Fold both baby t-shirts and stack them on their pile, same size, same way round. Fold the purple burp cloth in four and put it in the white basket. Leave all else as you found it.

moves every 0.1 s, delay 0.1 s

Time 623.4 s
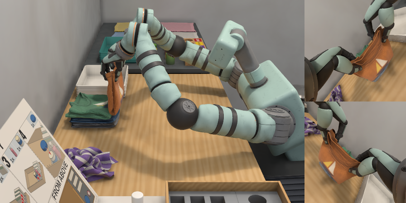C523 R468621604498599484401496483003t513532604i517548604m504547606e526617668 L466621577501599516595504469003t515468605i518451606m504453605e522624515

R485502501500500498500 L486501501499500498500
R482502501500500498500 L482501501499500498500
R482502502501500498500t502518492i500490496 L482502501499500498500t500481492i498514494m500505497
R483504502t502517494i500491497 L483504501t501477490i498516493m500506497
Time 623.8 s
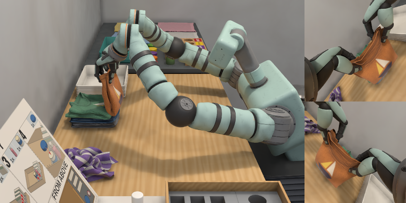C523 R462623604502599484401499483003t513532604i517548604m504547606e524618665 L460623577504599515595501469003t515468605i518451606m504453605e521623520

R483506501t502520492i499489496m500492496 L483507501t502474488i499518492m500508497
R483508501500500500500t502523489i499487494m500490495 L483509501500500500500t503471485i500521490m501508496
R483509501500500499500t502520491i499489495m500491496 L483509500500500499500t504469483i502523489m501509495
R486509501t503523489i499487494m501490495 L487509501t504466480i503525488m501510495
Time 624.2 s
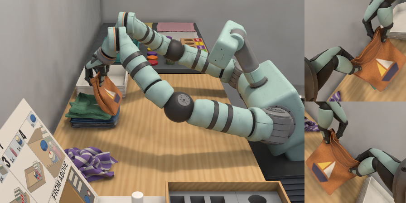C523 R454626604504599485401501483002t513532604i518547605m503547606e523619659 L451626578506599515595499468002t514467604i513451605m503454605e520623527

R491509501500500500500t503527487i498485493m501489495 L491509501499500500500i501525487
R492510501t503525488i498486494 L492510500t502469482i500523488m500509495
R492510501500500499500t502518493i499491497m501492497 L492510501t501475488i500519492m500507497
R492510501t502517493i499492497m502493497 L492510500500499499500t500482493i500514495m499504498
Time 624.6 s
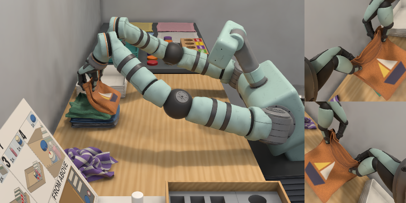C523 R448631605505599485401502483002t513532604i518547604m502546605e522621655 L446631578507599514595497468002t515467604i517451606m504454605e520623532

R492510501 L493510500t499483493
R493511501i499491496 L494511500
R494512501 L495512500t500482493
R494512501 L495512500
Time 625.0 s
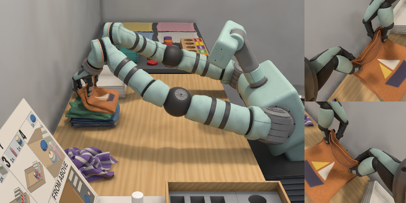C523 R443636605506599485402504483003t513532604i517547605m504547606e521623652 L441636579509599514595496469002t515467605i517451606m503453605e520623536

R495511500 L496512500
R497509500 L498509500
R499506501 L500506500
R500504501 L502505500
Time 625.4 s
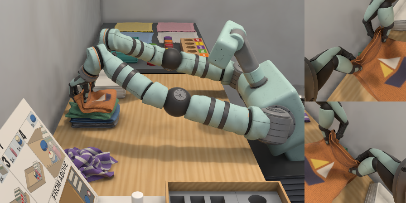C523 R440642605506599485402504483003t513532604i517547605m504547606e520626651 L438642579509599514595496469002t515467605i517451606m503454605e520625539

R501504501 L502505500
hold
R502500501
hold
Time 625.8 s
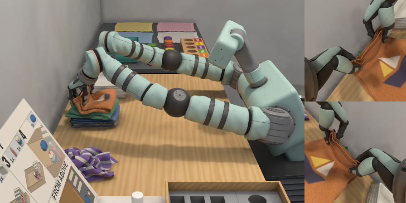C523 R439644606506599485401503483003t513532604i517547605m504547606e520627651 L437644579508599514595496469002t515467605i517451606m503454605e520625540

hold
hold
hold
hold
R503498500
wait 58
R502499500500500502500 L503499499500500502500
R501499500500500504500t501514495i500493497m500494497 L502499499501500504500t499485494i500512495m501504498
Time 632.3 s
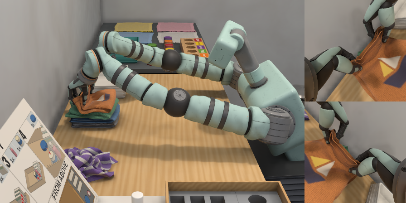C523 R440644606506599485401503483003t513532604i517547605m504547606e520627651 L437644579508599514595496469002t515467605i517451606m503454605e520625540

R500499501499500506500t500502499i501501500m500502499 L501499498502500506500t498497498i500503498m501498500
R500498501498500508500t500499500i501502501 L501499499503500508500t497501499i500501499
R499497501498500509500t500491500i501508500m500509499 L500499499503500509500t497508500i499495499m500493500
R499497500498500509500t499495500i500503500m500504500 L500498499503501509500t497504500i500499500m500498500
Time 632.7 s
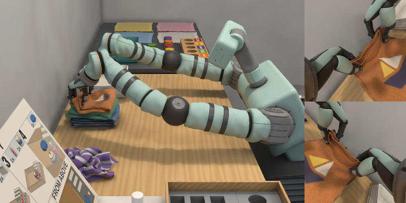C523 R439644606497599484402494483006t513531604i518550605m503549605e520630657 L436644579500599516595506469005t515469604i518450606m504451606e518631532

R499497500498500509500t499490500i500507500m500508500 L499497499503501509500t497509500i500493500m500493500
R499497500498500509500t499496500i500502500m500502500 L499496499503500508500t498504500i500498500m500498500
R499496500499500507500t500493500i500507500m500506500 L500495499503500507500t500507500i500493500m500493500
R500494500499500505500t500490500i500510500m500510500 L500495500502500505500t501510500i500490500m500490500
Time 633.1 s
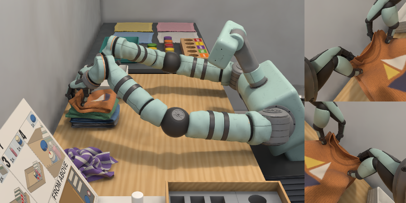C523 R437643606484597481403480484021t513522605i518556605m503556605e520633662 L434643579487597521593519469019t512477605i518445606m504445605e518636525

R501488500499500504500t500490500i500511500m500511500 L501489500501500503500t501511500i500488500m500488500
R502483500 L502483500501500502500
R503481500500500502500 L503481499501500502500
R503483500 L503482499
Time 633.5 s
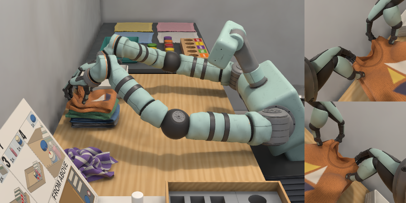C523 R436639606478596480405475484041t512513605i518567605m503567605e520632663 L434639579481596523592525470040t513487605i518434606m504434606e518635524

R502483500500500501500 L503483500500500501500t500501500
R503483500 L504484501
R509486500500500498500 L509486500499500498500
R515489500501500494500 L515488500498500495500
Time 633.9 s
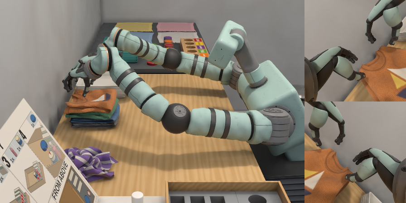C523 R437632606477595480405473484043t512512605i518568605m503568605e521629662 L434632579480595523591527470043t513489605i518433606m504433605e519632525

R517490500501500492500 L517490500498500493500
R515490500501500493500 L516491500498500493500
R510493500501500496500 L510494500498500495500
L505497500
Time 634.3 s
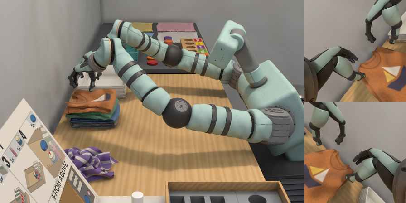C523 R443628606486597481403483484043t512512605i518568605m503568605e522625661 L441628579488597520593518469044t513489605i518433606m504433605e519628526

hold
hold
hold
hold
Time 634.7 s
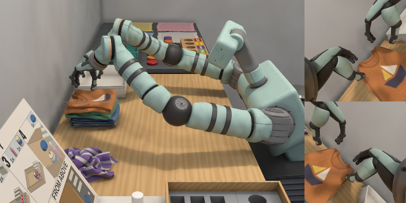C523 R444628606487598482403484484043t512512605i518568605m503568605e522624661 L441628579490598519594515469044t513489605i518433606m504433605e519627527

hold
R501498500 L503499500
hold
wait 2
R515496501501500499500t500502500i500499500 L514496494499499499500t500498500i500501500m500501500
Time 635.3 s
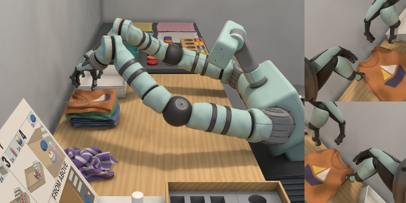C523 R443627606487598482403484484043t512512605i518568605m503568605e522624660 L442628579490598519594515469044t513489605i518433606m504433605e519627527

R527494501502500497500t501511499i500494500m500497500e504496513 L526494489498497498500t501489499i500507499m500504499
R531493501503500497500t500503500i500498500m500498500 L531493487497497498500t500498500i500503500m500503500
R531493501503500497500t500507499i500495500m500497500 L531493488497497498500t500491498i500506499m500504499e505497478
R531494501503500497500t500497500i500499500m500498500 L530493488497497497500t499502500i500499500m500501500e506495480
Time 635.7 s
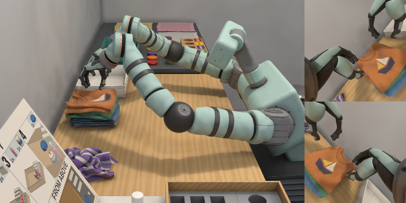C523 R454626606490598485402488483035t513517604i518564605m503566605e523622666 L452626574491598516595513472035t513483604i518437605m504436605e520628519

R531494501503500497500t500501500i500498500m500497500 L530494487497497497500t500499500i500502500m500502500
R530499497503500497500t500501500i500498500m500499500 L529500482497497497500t500499500i500501500m500501500
R528504491504499497500t501512498i500492499m500497499 L529504477496496497500t501489498i500508499m500504499
R528507489504499497500t500501500i500499500m500499500 L529506475496496496500t500498500i500501500m500501500
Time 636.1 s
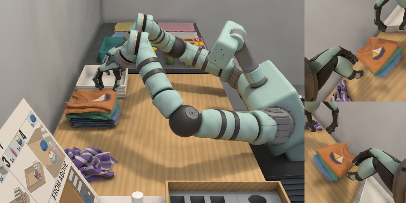C523 R467625606493599490402492483031t513518604i518562605m503563605e526619671 L464625567494599511597509477030t513481604i518439605m504438605e523626508

R528506489504499497500t501509498i500493499m500495499 L528507474496497496500t501491498i500506499m500504499
R528506490504499497500t499494501i500503500m500499500 L528507475496497497500t499506501i500497501m500500501
R528507490504499497500 L529507475496496497500
R528507490504499497500i500504501m500501501 L529507475496496497500
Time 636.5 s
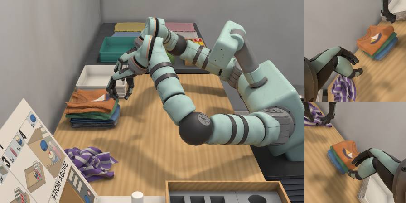C523 R478629601497600496402496481024t513523604i518558605m503560604e527616671 L476629556497600505598504482024t513477603i518442605m504440605e529625495

R526506491504499498500 L526506476496497497500
R516503495 L516503486
L506500496
hold
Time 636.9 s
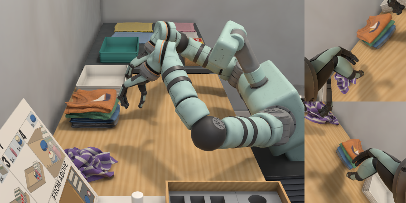C523 R487632598499600500402499480030t512518604i518561606m503561605e528613671 L484632548499600501599501485030t512482604i518440606m504439605e536624486

L501499501
R502498500
hold
R501499500 L501499500
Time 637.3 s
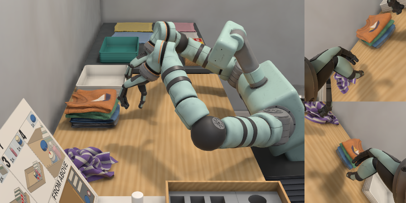C523 R487632598500600500402500480030t512518604i518561606m503561605e528613671 L484632548500600500599500485030t512482604i518440606m504439605e537624486

R500500500500500499500
Re499502499 Le499501502
hold
Re502497501 L502498501e503496501
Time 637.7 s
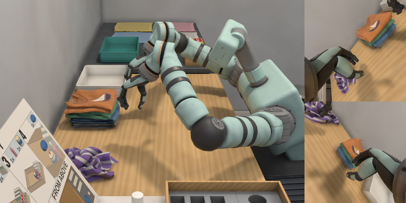C523 R486632598500600500402500480030t512518604i518561606m503561605e528613670 L484632548500600500599500485030t512482604i518440606m504439605e537624486

Re502497501 Le503496500
R501499501e504494501 L501499501500500500500e505493500
R500503501e503498501 Le504496501
Re505493501 Le506491501
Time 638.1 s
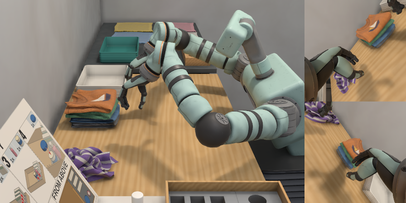C523 R487632598500600500402500480030t512518604i518561606m503561605e529611671 L484632548500600500599500485030t512482604i518440606m504439605e539621485

Re505494501 Le506492500
Re505494500 Le506493501
Re506493500 Le507492502
Re507492500 Le508491502
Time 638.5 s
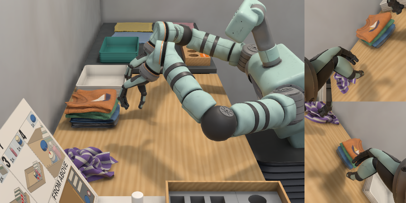C523 R487632598501600500402501480030t512518604i518561606m503561605e532606672 L484632548500600500599500485030t512482604i518440606m504439605e543616485

Re507492499 Le508490502
Re507492499 Le507491503
Re507492498 Le507492503
Re508492498 Le507491504
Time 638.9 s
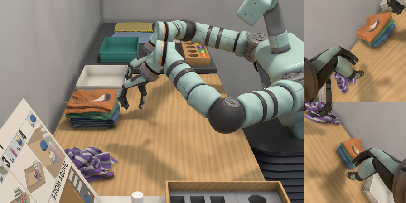C523 R487632598501600500402501480030t512518604i518561606m503561605e536601672 L484632548500600500599500485030t512482604i518440606m504439605e547611485

Re508491498 Le508490504
R502498501e508491497 L502498500e508489504
Re508491497 L502498500e507490505
Re508491496 Le507490505
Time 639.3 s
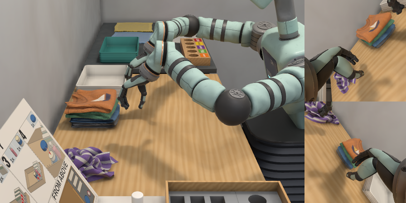C523 R487632598501600500402501480030t512518604i518561606m503561605e539596671 L484632548500600500599500485030t512482604i518440606m504439605e551606485

Re508491496 Le507490506
R501498500e507492496 L501498501e506491505
Re505494497 Le504493505
Re504496498 L501498500e502496504
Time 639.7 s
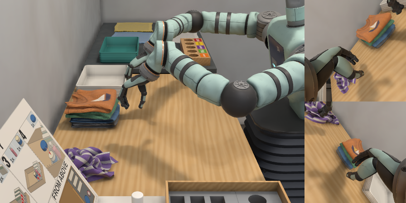C523 R487632598501600500402501480030t512518604i518561606m503561605e543591670 L484632548500600500599500485030t512482604i518440606m504439605e554601487

R501497501500500501500e503496498 Le502496503
Re502497498
L501496501
hold
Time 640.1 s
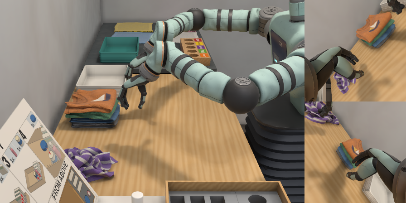C523 R487632598500600500402500480030t512518604i518561606m503561605e544589669 L484632548500600500599500485030t512482604i518440606m504439605e556599488

hold
hold
L502497500
hold
